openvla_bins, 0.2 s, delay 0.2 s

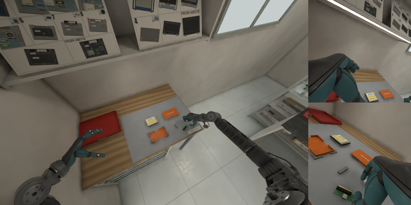R 276 175 851, -18 68 71, -71 -59 38, 18, tips 17 23 106, 17 70 108, 6 43 74, -10 40 66. L -248 186 478, 76 4 65, 35 82 -46, 96, tips 15 12 123, 21 -106 124, 4 -106 125, -13 -107 122. Base. Camera 833, 0 -60 -80

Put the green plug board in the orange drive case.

123 145 135 128 128 125 50 128 128 128 128 128 128 128 128 128 128 128 128 128 128 128 128 128 128 255 128 128 128 128 128 128 128 128 128 128 128 128 128 128 128
